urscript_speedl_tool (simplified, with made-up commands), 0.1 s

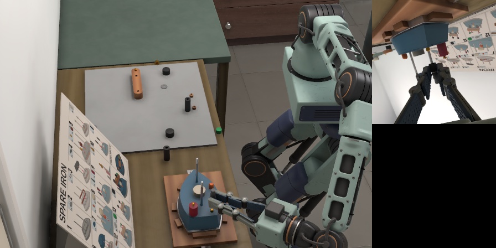R 85 1093 951, -84 10 53, -54 0 -84, 15. Base. Camera 1988, 0 66 75, 100 -1 0

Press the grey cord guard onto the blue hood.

speedl(in_tool([0.000, 0.000, 0.000, 0.00, 0.00, 0.00]), a=5)
rq_move(243)
set_base([0.000, 0.000, 0.00])
